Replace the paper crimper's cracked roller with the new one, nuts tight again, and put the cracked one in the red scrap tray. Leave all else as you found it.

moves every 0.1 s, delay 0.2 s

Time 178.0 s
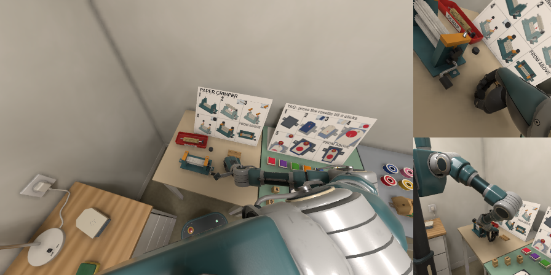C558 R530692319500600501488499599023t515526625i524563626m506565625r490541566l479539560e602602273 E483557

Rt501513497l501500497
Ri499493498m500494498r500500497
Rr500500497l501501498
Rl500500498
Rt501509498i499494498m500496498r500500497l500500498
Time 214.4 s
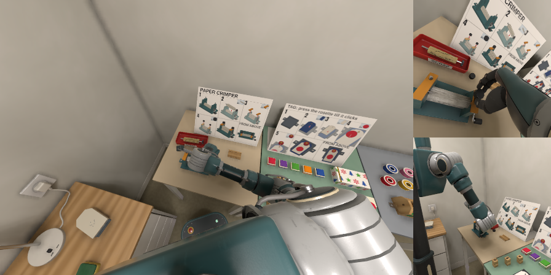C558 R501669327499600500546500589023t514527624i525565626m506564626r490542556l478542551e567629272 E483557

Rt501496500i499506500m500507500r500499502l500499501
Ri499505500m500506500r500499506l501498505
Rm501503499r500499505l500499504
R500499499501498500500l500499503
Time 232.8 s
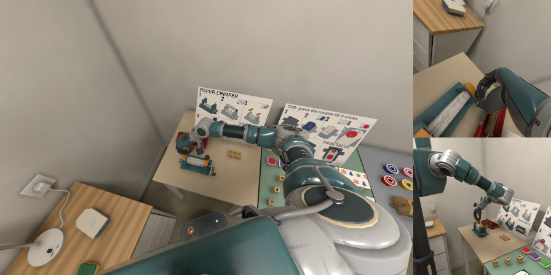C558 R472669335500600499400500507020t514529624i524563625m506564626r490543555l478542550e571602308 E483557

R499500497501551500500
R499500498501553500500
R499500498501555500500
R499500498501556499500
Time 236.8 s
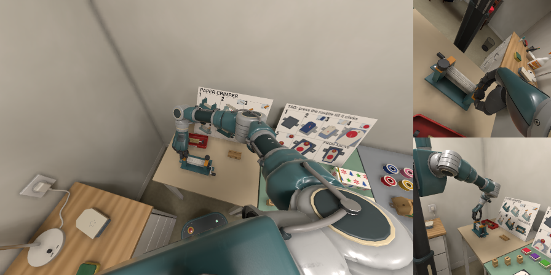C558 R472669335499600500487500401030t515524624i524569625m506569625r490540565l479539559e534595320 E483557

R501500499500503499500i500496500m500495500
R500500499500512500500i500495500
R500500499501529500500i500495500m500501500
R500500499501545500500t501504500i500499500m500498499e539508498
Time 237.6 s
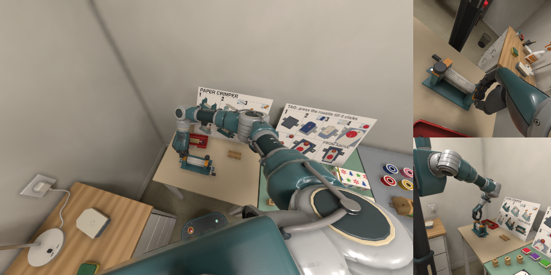C558 R472669335500600500469500405021t515526624i524562625m506564625r490540565l479539559e542596319 E483557

R500499499501554501500r500500497
R500499499501552501500l500500498
R500499500500548501500i499494498r500500497l500500498
R500499499500544500500
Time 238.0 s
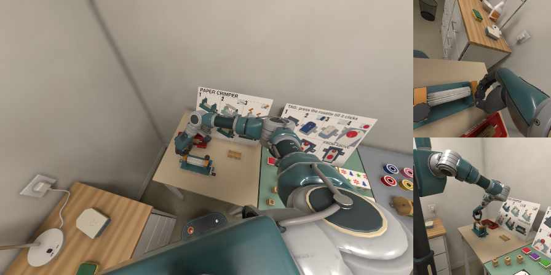C558 R472669335501600500417500444020t515527624i524561625m506563625r491540562l479539555e561598314 E483557

R500499499501541500500r499501497l500501498e516511484
R500499498501541500500
R500499498501542500500
R500499498501546500500m499490496r500501499l500501499
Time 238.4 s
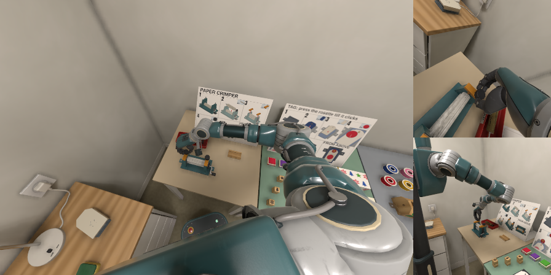C558 R472669335501600499400501506020t515528624i524561625m507564626r491540559l479539553e571600309 E483557

R500499499501551500500
R500499499501555500500
R500499499501556499500r500502499l500501499e464537472
R500499498501556499500
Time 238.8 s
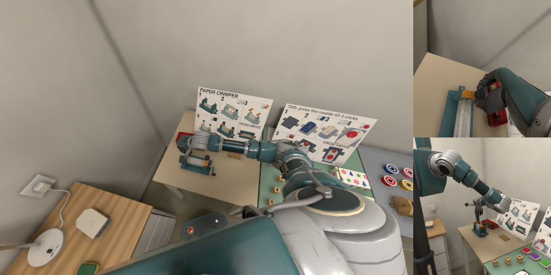C558 R472669335499600500427500568020t515528624i524562625m506564626r490541557l478541551e571613297 E483557

R500499498501556499500
R500498498500555499500e445521481
R500498498500553499500t500510498i499494499m500492497
R500498497500538499500t500504499i499498499m500497499
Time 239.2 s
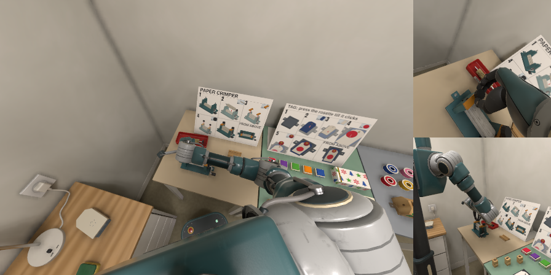C558 R472669335499600500495500600020t516528624i524562625m506563626r490543556l478542550e555626286 E483557

R500498497500519498500t500501500i500501500m500501500
R500499497t500499500i500501500m500501500
R500499498500501499500t500498500i500501500m500501500
Rt500498500i500501500m500502500
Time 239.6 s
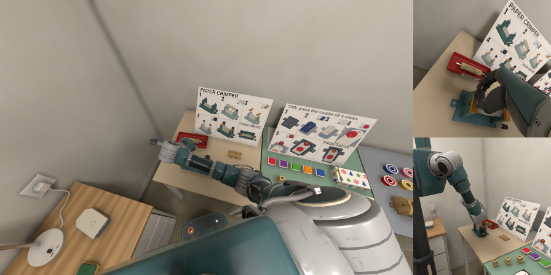C558 R473669335499600500546500589022t516527624i524563626m506565626r490543556l478542550e539630282 E483557

Rt500496499i500504499m500504499
Rt500496500i499507499m500506499r500499502l500499501
Rt499498500r500498506l501498505
R499499499500498500500m500502500r500499505l501497505
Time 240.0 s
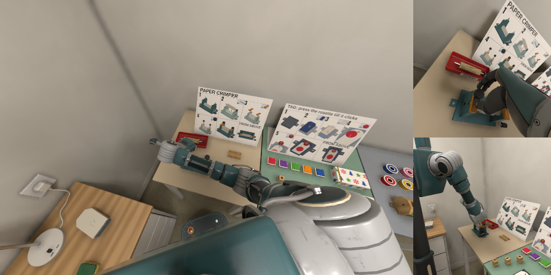C558 R472669335500600500547500589027t516525624i525566626m506567626r490543556l478542550e538630282 E483557

R499499499500482500500r500497504l501499505
R500500499500462500500i500500501r500498503l500500504e542491513
R501500499500448500500r500499503
R501500499500444500500i500499500
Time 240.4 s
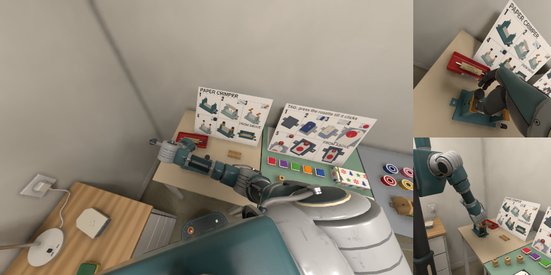C558 R472669335500600500539500592034t515522624i524572625m506572625r490541562l479539556e541630283 E483557

R499499498500443500500r500500502l500500501e552471524
R499499498500443500500r500501502
R499499498500443501500
R500499498499443501500
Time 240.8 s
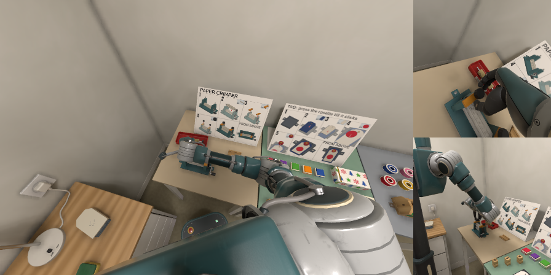C558 R472669335501600500467500594034t515522624i524571625m506572625r490539565l478540559e561622290 E483557

R500499499499448501500
R500498500499454501500
R499499500499458501500
R500499500500458501500e489472526
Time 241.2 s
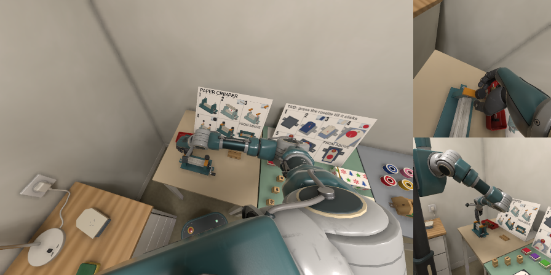C558 R472669335501600500415501552034t515522624i524571625m506572625r490540566l478540559e572607303 E483557

R500499500500458501500
R499498500500456500500
R498498499499452500500
R498499498499448500500
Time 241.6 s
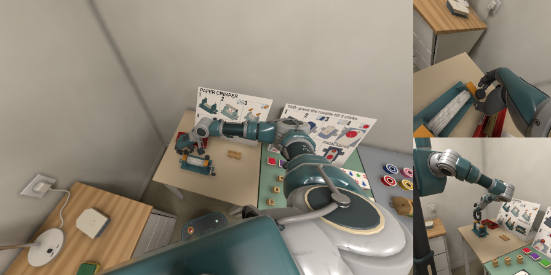C558 R472669335501600501401501488034t515522624i524571625m506572625r490540566l478540559e569596313 E483557

R498499498499445500500
R499499498499443500500
R499499499500443499500e443491512
R500499499500443499500t500504500i500496500m500496500
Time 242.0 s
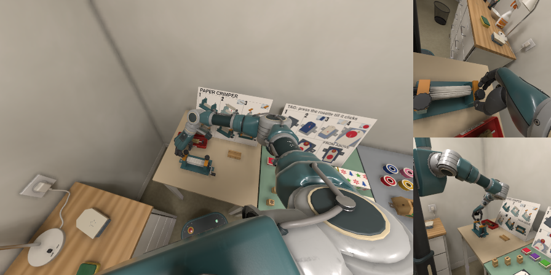C558 R472669335500600500432500427034t515522624i524571625m506572625r490540566l478540559e554596317 E483557

R500499499500443499500m500495500
R500499499500452499500t500504500i500496500m500495500
R500499498501473498500t500501500i500496500m500495500
R500499499501493498500t500499500i500496500m500495500
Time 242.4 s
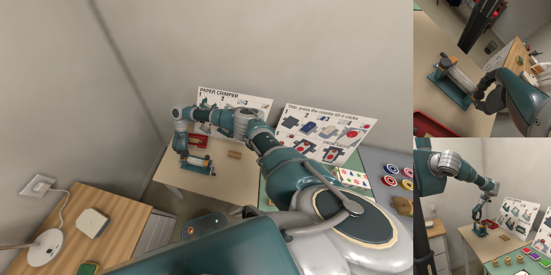C558 R472668334499600499503499400028t515525624i524568625m506568625r490540566l478540559e533593321 E483557

R500499499501504499500i500496500m500495500
R500500499500513500500i500495500m500499500e507500500
R500500499500531500500t500502500i500499500m500499499
R500500499500547500500t501508499i499498499m500496498r500500499
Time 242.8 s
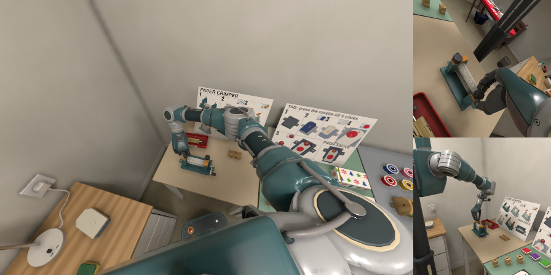C558 R472668335500600500524500403024t515524624i524564625m506564626r490540566l478540559e528592321 E483557

R500500499501554500500t501513497i499496498m500494497r500500497l501500497e550509496
R500500499501555500500t501514496i499493497m499492497
R500500499500556500500t502513497i499493498r500500497e553505491
R500499499500556501500t503512497r500500497l500500498
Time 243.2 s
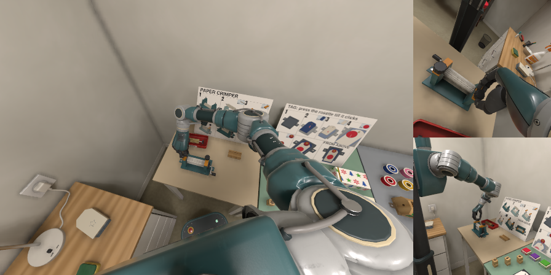C558 R472669334500600500470500405021t514527624i524563625m507563625r490540565l479540558e541595320 E483557

R500499499501554501500r500500497l500500498
R500499499501552501500r500500497l500501498
R500499499501547501500
R500499498501542500500r500501497l500501498
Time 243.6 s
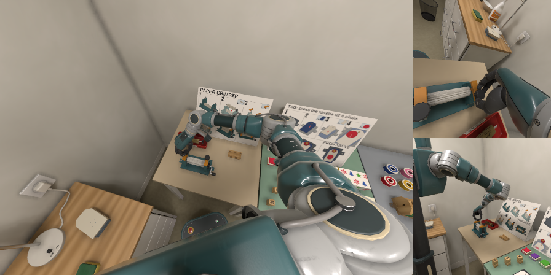C558 R472668335501600500413501452020t514528624i524563625m506563625r490540561l479540555e561596316 E483557

R500500498501540500500e517510485
R500500498500540500500
R500499498501541500500t502511497r499501499l500501498
R500500498501545500500
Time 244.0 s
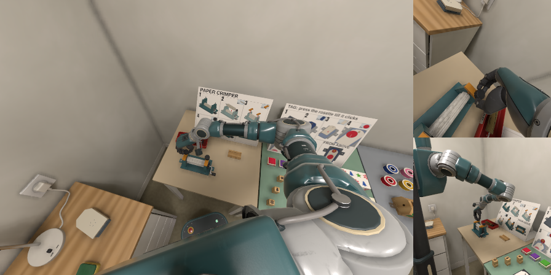C558 R472669335501600500401501511020t515528624i524563625m506563625r491541558l478541553e571597311 E483557

R500499498501550500500
R500499498501554500500r500501499
R500499498501556499500
R500499498501557499500e458534476
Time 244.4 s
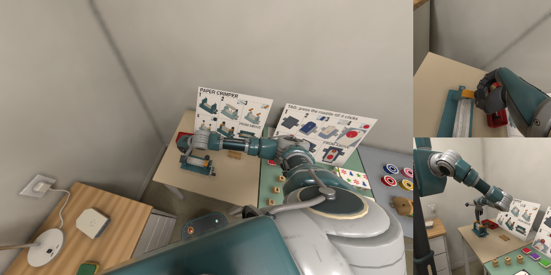C558 R472669335500600499425500566020t514528624i524563625m506563625r490542557l478542551e571610300 E483557

R500499498501556499500
R500499498501555499500
R500499498500554498500t501510498e443518483
R500499497500540498500t500504499i499497499m500497499
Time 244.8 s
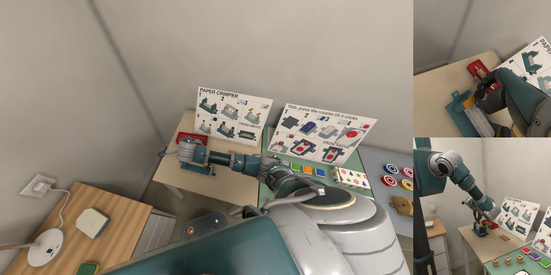C558 R472669335499600499483500599020t515528624i524563625m506563625r490542556l478542551e556624290 E483557

R499499497500521498500t499500500i500501500m500501500
Rt500499500i500501500m500501500
Rt500498500i500502500m500502500
Rt500498500i500502500m500502500
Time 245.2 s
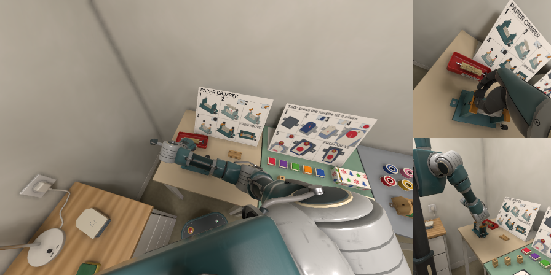C558 R473669335499600500545501589022t515527624i524564625m506564626r490542556l478542551e541629285 E483557

Rt500496500i500503500m500503500
R499499499i500506500m500506500r500500503l500498504
Ri500504500r500499504l500499503
Rr500500505l501498505
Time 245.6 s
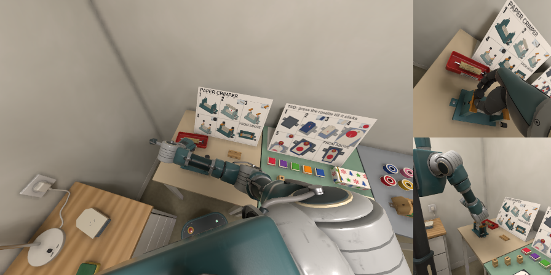C558 R472669335500600500546500589027t515525624i524567626m506567626r490542556l478542551e539629285 E483557

R499500499501494500500r500499505l500500503
R499500499501474500500r500500503l500500503
R500500499500455500500r500500502l500500502e548487515
R501499499499445500500r500500502
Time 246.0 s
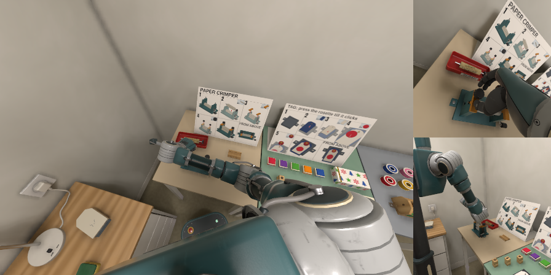C558 R472669335500600500544500590034t515523624i524571626m506572626r490542562l478540556e540629285 E483557

R501499499500442500500l501500501
R500499498500442500500l501500501e550467524
R499499498500442500500r500499501
R499499499499443501500l500499501
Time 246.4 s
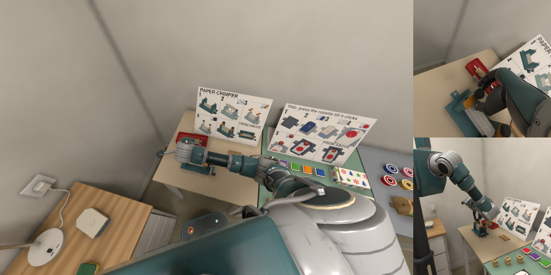C558 R472669335501600500477500597034t515522624i524571626m506572626r490541565l478540558e559622291 E483557

R499500499499445501500r500499501
R500498500499451501500
R500498500499457501500
R500498500499460501500e493468527
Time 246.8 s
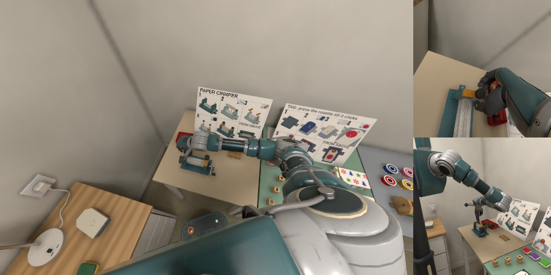C558 R472669335501600500415501553034t515522624i524571626m506572626r490540566l479539559e571607303 E483557

R499499500500461501500
R499498500500461500500
R499499499499458500500
R498498498499452500500
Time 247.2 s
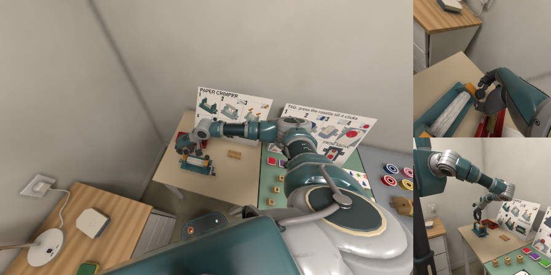C558 R472669335501600501400501498034t515522624i524571626m506572626r490540566l478539559e569595313 E483557

R498499499499447501500
R498499499500444500500e449497513
R499499499500443500500
R499498499500442499500
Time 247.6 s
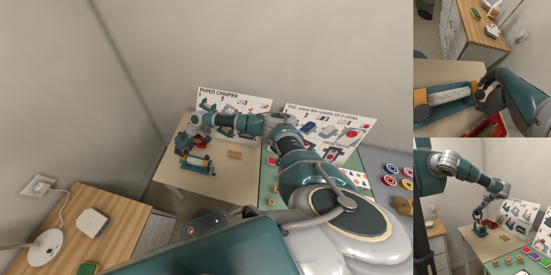C558 R472668335500600500416500446034t515522624i524571626m506572626r490540566l478539559e557595318 E483557

R500500498500442499500t500503501i500495500m501495500
R500499498500443499500t500504501i500494500m501494500e445490502
R500499499501452499500t500505500i500494500m500494500
R500499500501472498500t500501500i500494500m500494500
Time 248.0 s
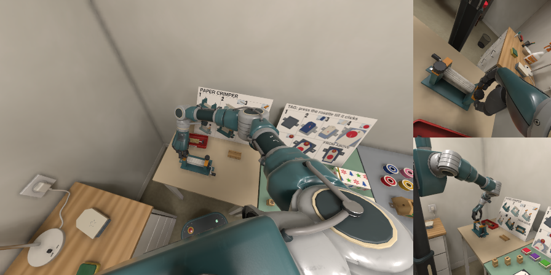C558 R472669334499600500488500401032t515523624i524570626m506571626r490540566l478539559e536593321 E483557

R501500499501492498500i500494500m500494500
R501500499500503499500i499498500m500494500
R500500499500514500500t500505499i499497499m500498499
R500500500501532500500t501511497i499496498m500497497r500500498l501500499
